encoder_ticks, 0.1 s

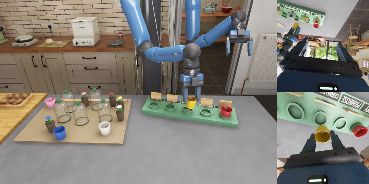R joints -22 21 86 -6 -97 28, 571 -38 1005, 21 -2 -98, 12 99 1, 50. L joints 32 -2 135 42 -101 -42, 462 283 1161, 64 -37 -67, 50 87 0, 94. Torso joints 824. Base. Camera 1232 -470 1487, -84 22 -50, 27 96 -4
1794,2290,3031,1985,946,2368,50,2414,2022,3583,2525,894,1573,94,824,0,0,2048

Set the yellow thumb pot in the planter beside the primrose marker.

1753,2354,2914,1984,983,2402,45,2415,2022,3583,2525,894,1573,94,824,0,0,2048
